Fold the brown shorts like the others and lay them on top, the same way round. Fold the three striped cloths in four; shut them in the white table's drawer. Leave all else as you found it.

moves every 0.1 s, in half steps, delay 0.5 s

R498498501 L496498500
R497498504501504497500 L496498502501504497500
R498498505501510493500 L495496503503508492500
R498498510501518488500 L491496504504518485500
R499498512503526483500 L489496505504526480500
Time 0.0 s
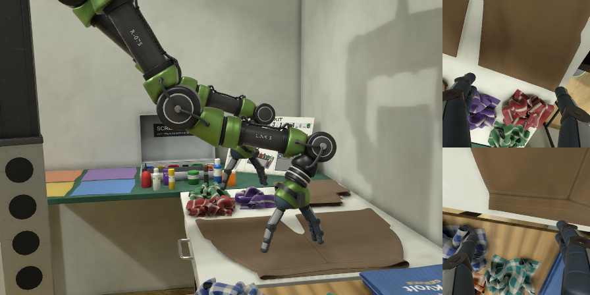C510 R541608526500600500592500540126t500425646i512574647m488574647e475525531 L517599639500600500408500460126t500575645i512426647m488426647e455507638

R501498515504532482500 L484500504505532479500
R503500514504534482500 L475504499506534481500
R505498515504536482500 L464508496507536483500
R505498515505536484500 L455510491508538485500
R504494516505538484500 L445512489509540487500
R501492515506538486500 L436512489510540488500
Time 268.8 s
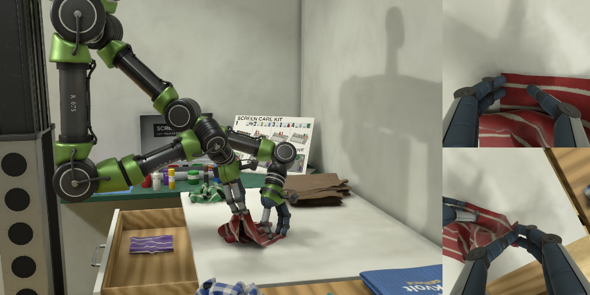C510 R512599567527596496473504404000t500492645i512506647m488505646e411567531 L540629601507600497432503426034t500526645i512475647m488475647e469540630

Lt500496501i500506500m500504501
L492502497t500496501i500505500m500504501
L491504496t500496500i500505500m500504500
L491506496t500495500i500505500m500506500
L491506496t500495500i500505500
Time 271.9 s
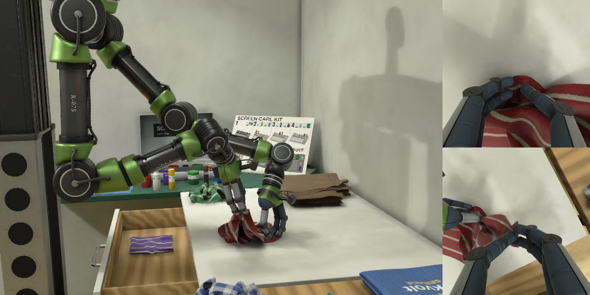C510 R512599567527596496473504404000t500492645i512506647m488505646e411567531 L538629599507600497432503426019t500519644i512483646m488484645e466542629

L500502504t500479494i500514496m500520497
L503500505t500469488i500522493m500527493
L503498505t500476490m500522494
L503498505t500489497i500510498m500511498
L501498506t500502504i500502501m500501501
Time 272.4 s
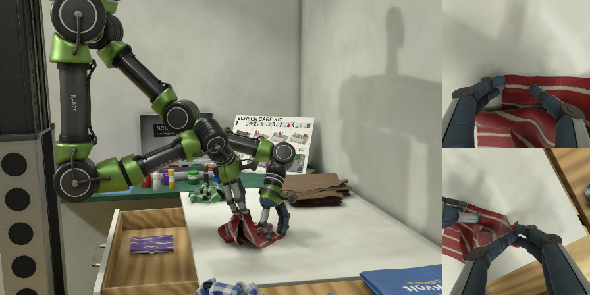C510 R512599567527596496473504404000t500492645i512506647m488505646e411567531 L539629600507600497432503426043t500530645i512474646m488466646e468541630

Lt500506506i500499502m500497503
Lt500507506i500497503m500496503
Lt500506504i500496503m500496503
Lt500504503m500497502
Lt500504502
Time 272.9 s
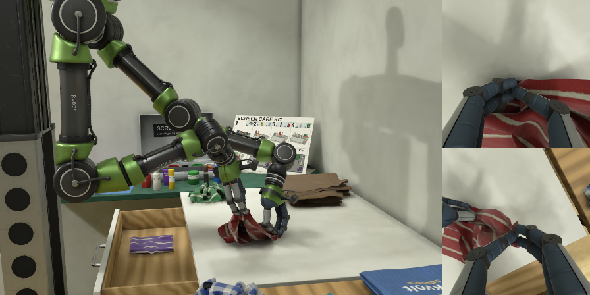C510 R512599567527596496473504404000t500492645i512506647m488505646e411567531 L540629601507600497432503426000t500502636i512492642m488492641e469540630

Li500499501m500498501
Lt500504502i500499501
Li500499501
Lm500499501
hold
L497496499i500499500
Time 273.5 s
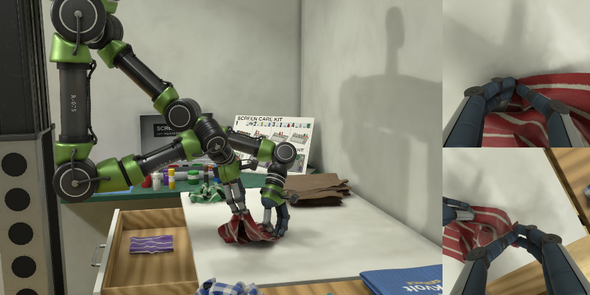C510 R512599567527596496473504404000t500492645i512506647m488505646e411567531 L540629601507600497432503426005t500509643i512489646m488486646e469540630

L496494500
L495488498
L495482498t500507501i500495500m500498500
L495476498t500516501i500487500m500489500
L493474499t500514501
L495476498
L496478497t500503500
L497486499
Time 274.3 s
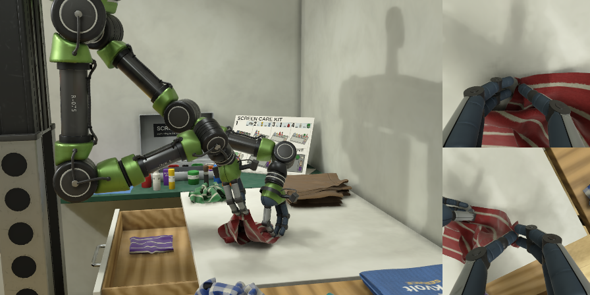C510 R512599567527596496473504404000t500492645i512506647m488505646e411567531 L540628601507600497432503426009t500512645i512487646m488485647e468541630

hold
hold
hold
hold
hold
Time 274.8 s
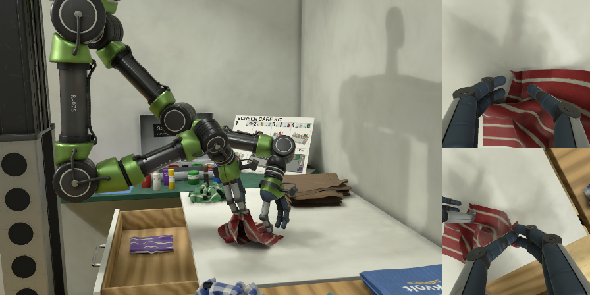C510 R512599567527596496473504404000t500492645i512506647m488505646e411567531 L539624601507600498432503426035t500527646i512475646m488475647e465543631

L496496502
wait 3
L495498498500502500500t500496500i500503500m500504500
L490500494502504499500t500493498i500505499m500505499
L486502489502506499500t500497500i500502500m500503500
L484504486503508496500t500492498i500506499m500506499
L484508486503508496500t500485495i500512497m500512497
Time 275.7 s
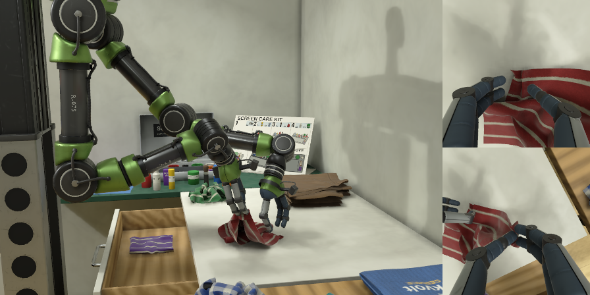C510 R512599567527596496473504404000t500492645i512506647m488505646e411567531 L539623601507600498432503426036t500527646i512475646m488474647e465544631

L486512489503510496500t500502501i500500501m500499501
L488516495m500496501
L494518496
L497518499t500504501
L497514499
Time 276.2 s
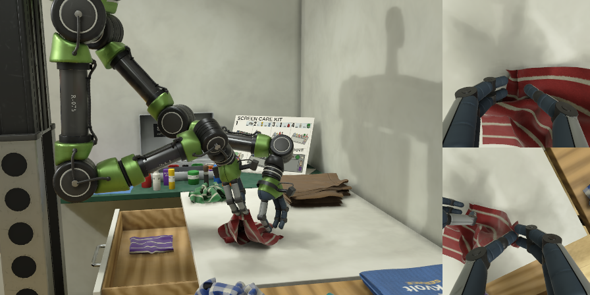C510 R512599567527596496473504404000t500492645i512506647m488505646e411567531 L537623599508600498430505429023t500520644i512480646m488480646e463545630

hold
hold
L498500501
hold
hold
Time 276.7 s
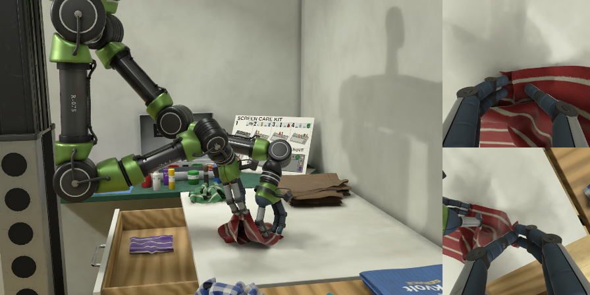C510 R512599567527596496473504404000t500492645i512506647m488505646e411567531 L536627598509600499427506432028t500523646i512479647m488478646e463545629

hold
L498500501
L498502501
L498504501
L498506501
L498506501
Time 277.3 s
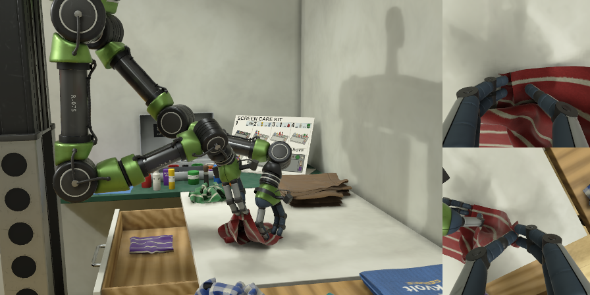C510 R512599567527596496473504404000t500492645i512506647m488505646e411567531 L536628598509600499427506432028t500523646i512479647m488478646e463545629

L498508501
hold
L498506501
L498504501
hold
hold
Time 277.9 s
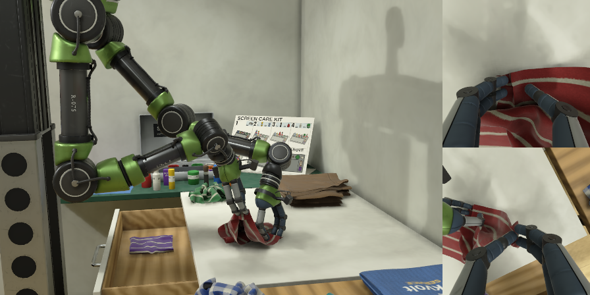C510 R512599567527596496473504404000t500492645i512506647m488505646e411567531 L536629598509600499427506432028t500523645i512479647m488478646e464544629

L496504502t500501501
hold
Lt500502501
hold
hold
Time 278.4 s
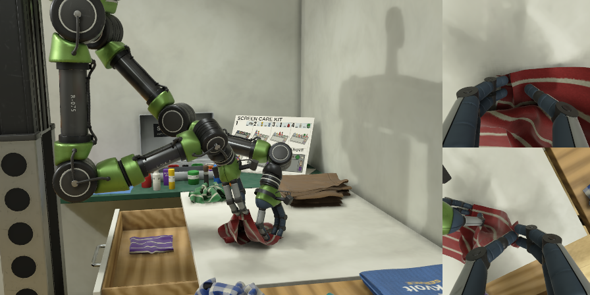C510 R512599567527596496473504404000t500492645i512506647m488505646e411567531 L536629598509600499427505432027t500522645i512479647m488478646e465544628

Lt500496501i500505500m500505500
Lt500496500
Lt500495500i500505500
Lt500495500i500506500m500505500
Li500505500m500505500
Lt500496501i500506500m500505500
L496506502t500496501i500506500m500505500
Lt500496500i500506500m500505500
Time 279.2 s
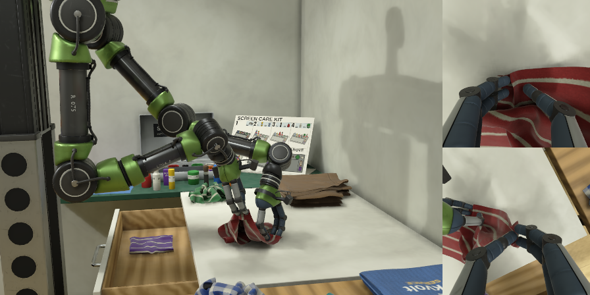C510 R512599567527596496473504404000t500492645i512506647m488505646e411567531 L536629597509600499427505432020t500519645i512482647m488482647e464544629

Lt500495500i500506500m500505500
Lt500495500i500506500m500505500
L496504502i500506499m500505500
Lt500501500i500506499m500505500
L496506502t500500499i500507499m500506500
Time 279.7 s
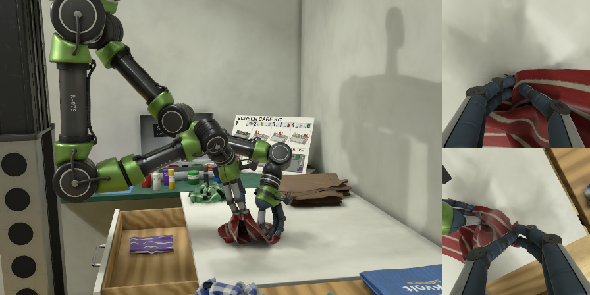C510 R512599567527596496473504404000t500492645i512506647m488505646e411567531 L536629597509600499427506432007t500512645i512490647m488488647e464544629

Lm500506499
Li500503499
Lt500486494i500511494m500510495
Lt500475487i500519489m500518490
L496504500t500467479i500526484m500525485
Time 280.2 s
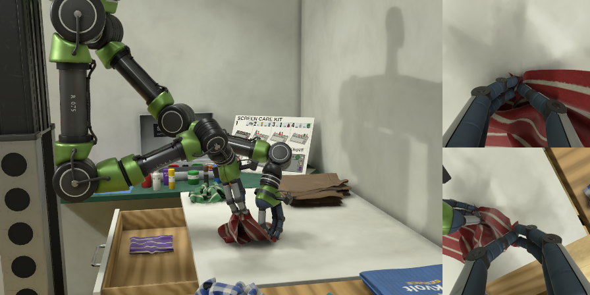C510 R512599567527596496473504404000t500492645i512506647m488505646e411567531 L536629598509600499427506432000t500511646i512494648m488493647e464544629

hold
L496504502m500523486
hold
Lt500470481
L496506502
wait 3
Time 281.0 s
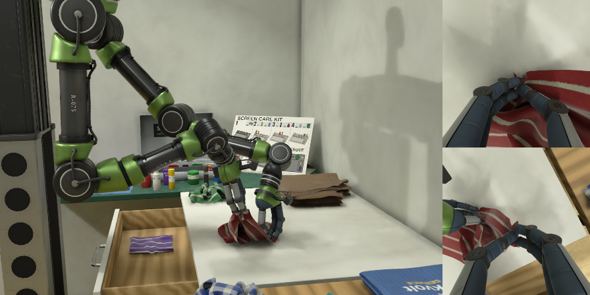C510 R512599567527596496473504404000t500492645i512506647m488505646e411567531 L536629598509600499427506432000t500509644i512497646m488497646e464544628

L496504500
hold
L496506500
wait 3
L496504502
hold
hold
R498498501 L497492504498498501500
R500496500 L498478505497494499500
R501494502 L503456510492488497500
R503490501 L503440514489484496500
R504488503499502498500 L503430519488482495500
R504488503498504496500 L501428520487480491500
R505488502495506494500 L500428522487480488500
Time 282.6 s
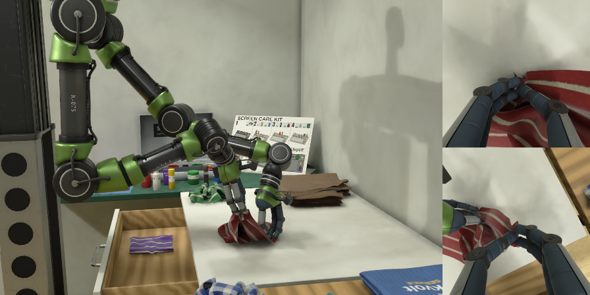C510 R512599567527596496473504404000t500492645i512506647m488505646e411567531 L536629598509600499427506432000t500509644i512497646m488497646e464544629

R508488503494508492500 L499428525486478485500
R510488502493510490500 L497430526487478482500
R513486503493512490500 L496430529487478482500
R513486503492512488500 L497432530487478482500
R515482504492512488500 L497432530487478482500
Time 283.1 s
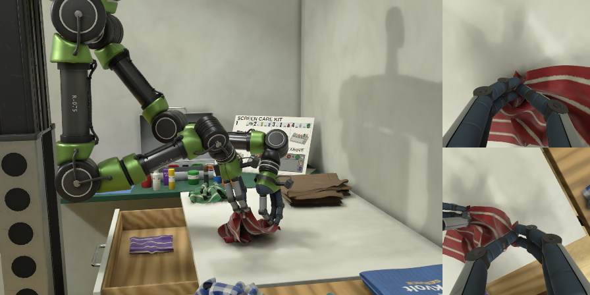C510 R513598567527596496472504404000t500492645i512506647m488505646e412567531 L537618600513599493435503424000t500509644i512497646m488498645e457550633

R517480503494510487500 L498434532486478480500
R520476504495506485500 L498436532487478478500
R522474504493496481500 L500440531490480476500
R524470508493488477500t500530480 L501444529492480475500
R528464511493484472500 L504446530493480472500
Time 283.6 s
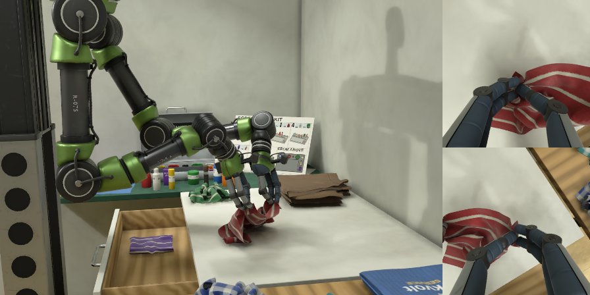C510 R516596567532594490466502406000t500492645i512506647m488505646e413567531 L538604605524596487447502415000t500509644i512497646m488498645e447557638

R531458513493482472500 L504448531493480472500
R537452515493480472500 L504450531493480472500
R540448518493480472500 L506452530493480472500
R541446520493480472500 L507454528493482472500
R540446522494482474500 L507456528494482474500
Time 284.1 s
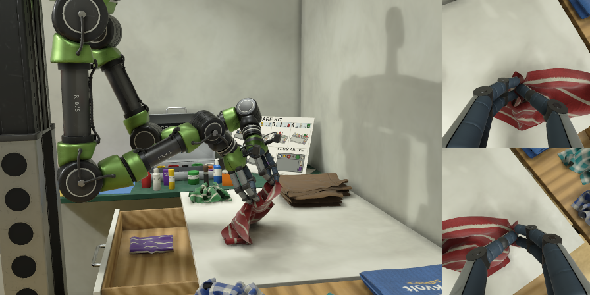C510 R521591568543589484464501407000t500492644i512506647m488505646e413567531 L538590612543589484463501407000t500509644i512497646m488498645e437561641

R539446521494482474500 L509456527494482474500
R541446520494482474500 L509456527494482474500
R541448520496482473500 L510456524493482472500
R541448520495482471500 L509454522495482471500
R541450520496482470500 L511454521496482470500
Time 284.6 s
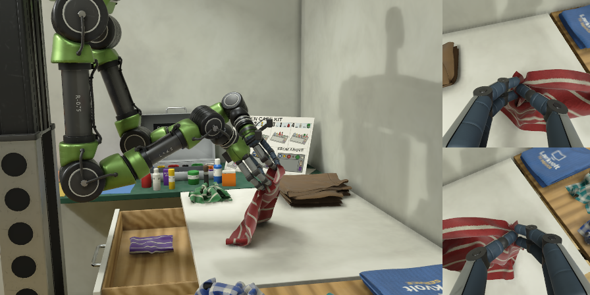C510 R529581571562578487477502403000t500492644i512506647m488505646e415567531 L540579618561578487477502403000t500509644i512497646m488498645e428564642

R540452518498484470500 L511454521498482470500
R539452516500484469500 L511452521500484469500
R540452518500484469500 L513454521502484468500
R540454518500484469500 L514452520502486468500
R540454518502484468500 L516454519502484468500
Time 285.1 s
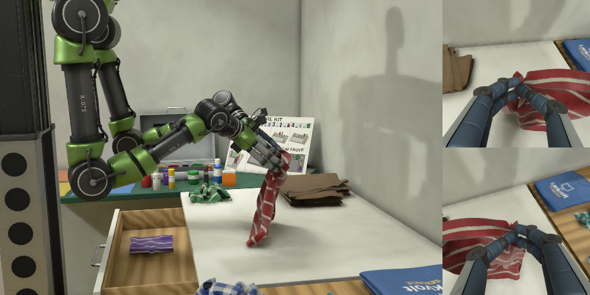C510 R539570576576564493490501400000t500493644i512506647m488505646e420567533 L543570624576564493490501401000t500508644i512497646m488498645e422565643

R540454518503484470500 L515454517500484469500
R540454518503486470500 L514456515501484470500
R535460516500488473500 L513460513502488472500
R528470511500490478500 L510468511502490477500
R517480507 L506480508
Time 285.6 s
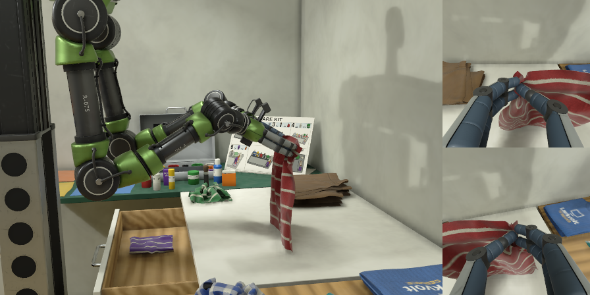C510 R548559580589546503502501400000t500493644i512506647m488505646e423567535 L546560629589546502502502400000t500508644i512497646m488498645e416566643

R506490504501496493500
hold
hold
hold
hold
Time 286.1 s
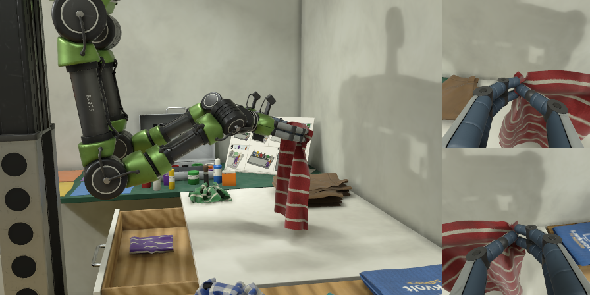C510 R556550584596527512512500401000t500493644i512506647m488505646e428567536 L550551632595527512512501401000t500508644i512497646m488498645e414567642

hold
hold
L499500498
hold
hold
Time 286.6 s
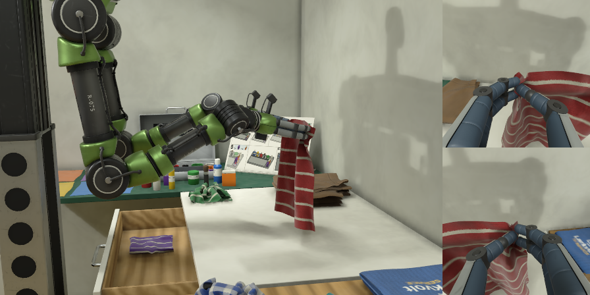C510 R557549584596524514514500401000t500493644i512506647m488505646e429567536 L550550633596524513513501401000t500508644i512497646m488498645e414567642

L497498499
hold
hold
hold
hold
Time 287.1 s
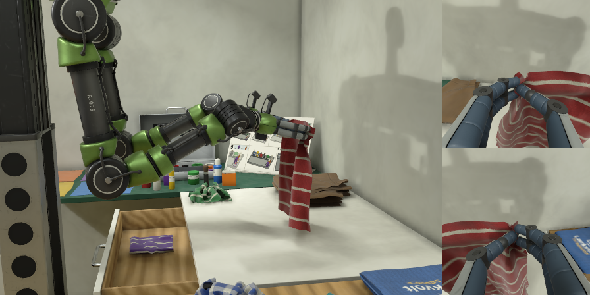C510 R557549584596524514514500401000t500493644i512506647m488505646e429567536 L551550633596524513513501401000t500508644i512497646m488498645e414567642

hold
hold
hold
hold
hold
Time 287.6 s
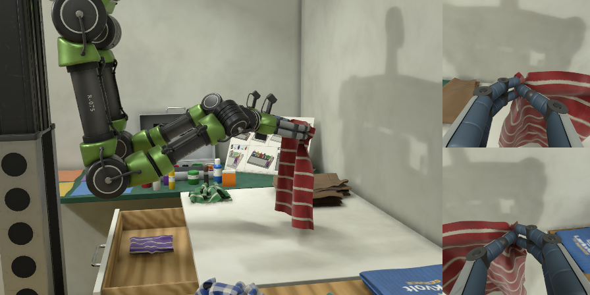C510 R557549584596524514514500401000t500493644i512506647m488505646e429567536 L551550633596525513513501401000t500508644i512497646m488498645e414567642

hold
hold
hold
hold
hold
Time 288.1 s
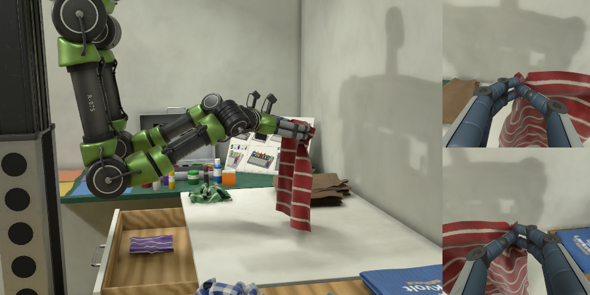C510 R557549584596524514514500401000t500493644i512506647m488505646e429567536 L551550633596525513513501401000t500508644i512497646m488498645e414567642

hold
hold
hold
hold
hold
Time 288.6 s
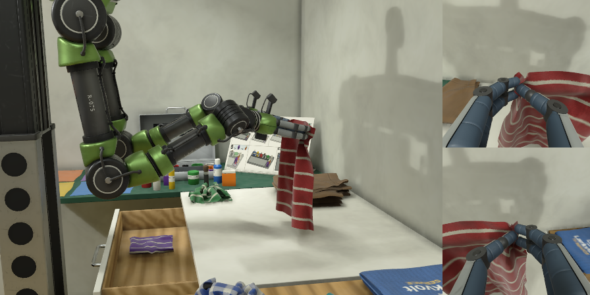C510 R557549584596524514514500401000t500493644i512506647m488505646e429567536 L551550633596525513513501401000t500508644i512497646m488498645e414567642

hold
hold
hold
hold
hold
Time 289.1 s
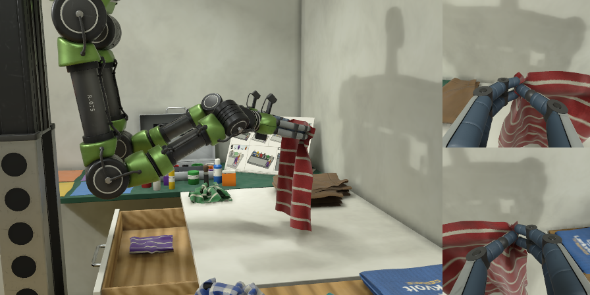C510 R557549584596524514514500401000t500493644i512506647m488505646e429567536 L551550633596525513513501401000t500508644i512497646m488498645e414567642

hold
hold
hold
R499510498 L496508502
R498522496 L496520502499498498500
